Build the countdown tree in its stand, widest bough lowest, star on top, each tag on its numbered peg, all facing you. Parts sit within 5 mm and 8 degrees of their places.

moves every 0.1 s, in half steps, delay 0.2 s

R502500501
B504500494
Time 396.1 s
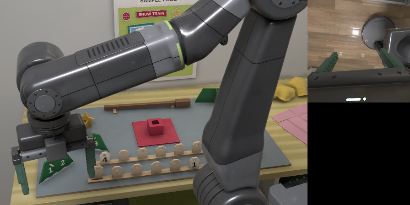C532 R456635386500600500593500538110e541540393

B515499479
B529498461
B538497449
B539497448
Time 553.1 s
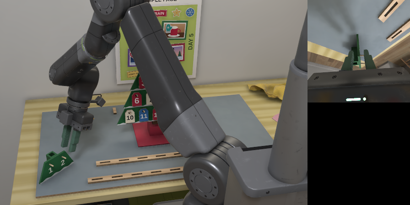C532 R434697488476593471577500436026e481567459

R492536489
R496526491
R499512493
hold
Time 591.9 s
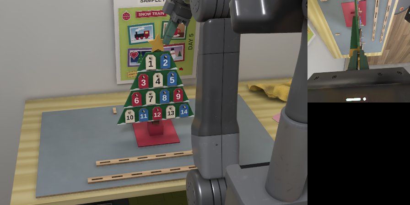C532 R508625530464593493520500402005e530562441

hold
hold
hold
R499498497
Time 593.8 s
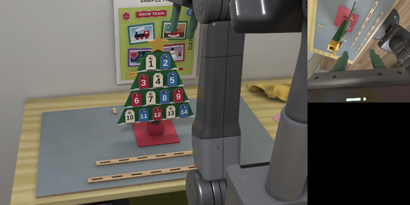C532 R519614515485598484575501434063e531559432

R468504444518422496500
R465504454516430499500
R473502469512448499500
R483500480507468499500
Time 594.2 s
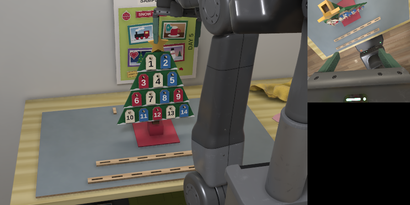C532 R514615502499600494600500490101e534558415

R489500490504484502500
R494500495501492503500
R499500497
R500500500500500500500
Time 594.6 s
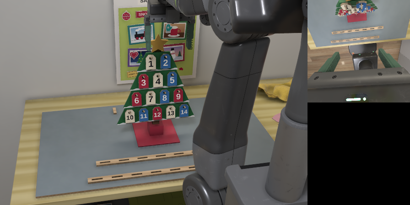C532 R509615497500600500598500519101e538558409

hold
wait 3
R502500501
hold
hold
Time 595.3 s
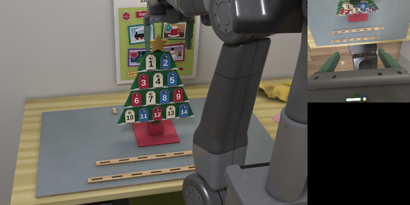C532 R509616497500600500598500520101e538558408

hold
R498514508506500501500
R496534521516500504460
R494560535529500505460
R490580547537500507460
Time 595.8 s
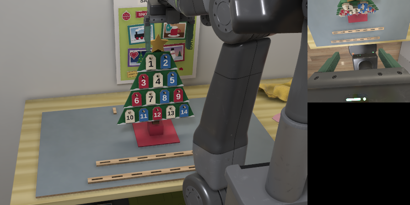C532 R509617497499600502598500520101e538558408

R488590556542500510460
R487590563545500509462
R488572561540498509500
R487550554532498507500
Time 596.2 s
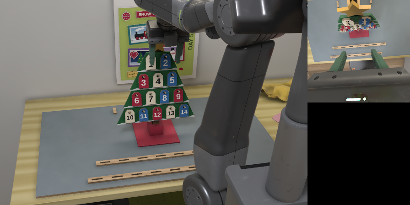C532 R507633507494596526598500520061e539558406

R489526548520500505500
R490508542508500502500
R495500529
R498500517
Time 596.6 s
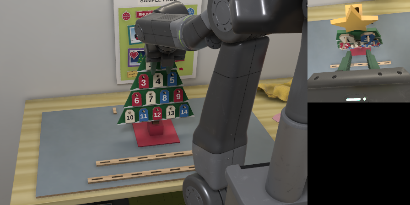C532 R504644519490588547598501520037e537558410

R500498509
hold
R499500502
R500500500
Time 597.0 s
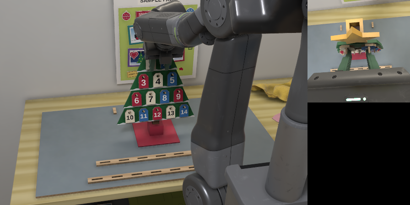C532 R504644524490587548598500520037e535558414

hold
hold
hold
hold
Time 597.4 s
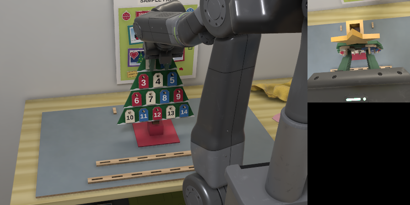C532 R503644524490587548598500520037e534558415

R501500498
hold
R500498496
R501498494
R503500490
R504504479
R503510468
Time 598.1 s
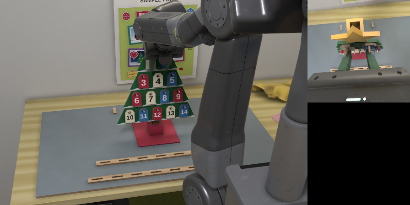C532 R504644523490587548598500520037e535558414

R494530472
R483554485498500499500
R479566494
R479562498
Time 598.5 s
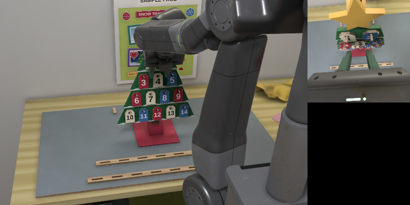C532 R504647518490587548598500520037e536558411

R483542512497500501500
R488518523
R493506523
R497500514
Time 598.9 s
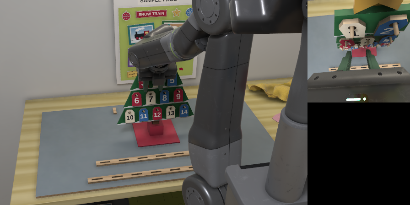C532 R499660519490588546598501520037e532558419

R498498508
R500498504
hold
hold
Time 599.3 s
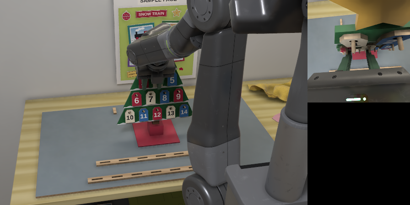C532 R498660522490588546598501520037e530558422

R500498500
hold
hold
R501500498
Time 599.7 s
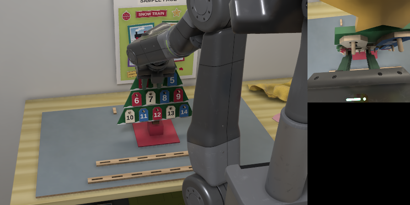C532 R498660522490588546598501520037e529558423

hold
R502500496
hold
R502498496
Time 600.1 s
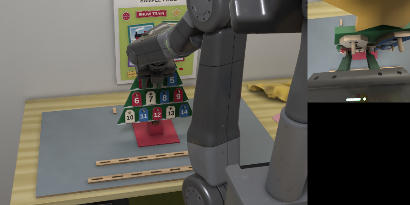C532 R498660522490588546598501520037e529558423

R503498495
R512500490
R526500488
R550498498500498500500
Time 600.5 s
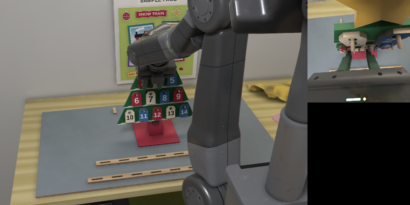C532 R498660521490588546598501520037e530558422

R571500511
R581500518
R578498519
R558498518501500498500
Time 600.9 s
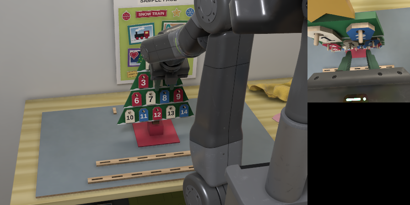C532 R510660522489588546598501521037e532558420

R536500518
R515500514
R502500510
R497500505
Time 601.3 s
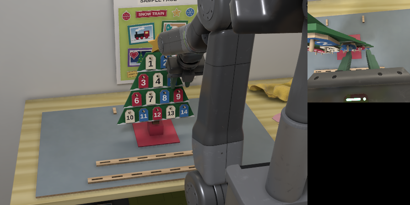C532 R521660526489588546598501521037e533558421

R498500504
hold
R500498500
R500498500
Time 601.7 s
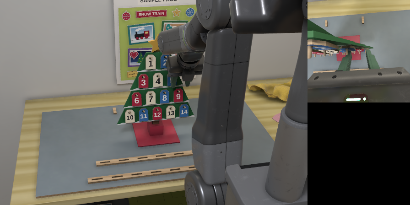C532 R521660527490588546598500521037e533558423

hold
hold
hold
R501500498
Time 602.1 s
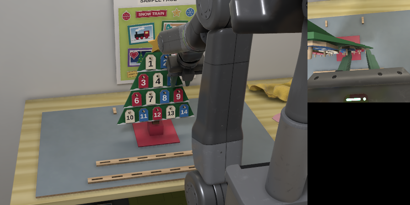C532 R521660527490588546598500521037e533558423

R502500496
R500498496
R501498494
R503500490
R504504479
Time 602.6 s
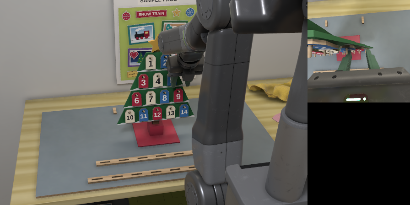C532 R521660527490588546598500521037e533558422

R502510470
R493530474
R483552485498500499500
R479566494
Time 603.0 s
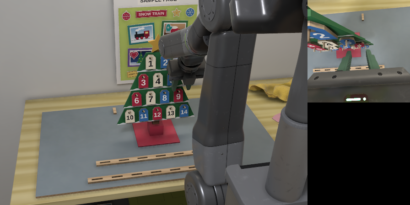C532 R521662522490588546598500521037e533558419

R478564500497498501500
R483542512
R488518523
R494504521
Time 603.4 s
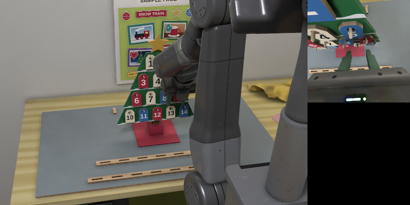C532 R517675521490589545598501522037e530559428

R496500513
R498498508
R500498504
hold
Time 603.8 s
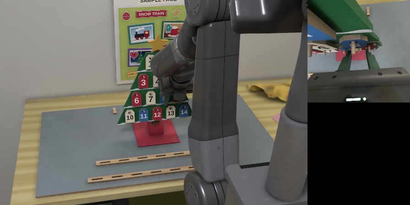C532 R515676526489589545598501522037e528560433

R500500500
hold
hold
hold
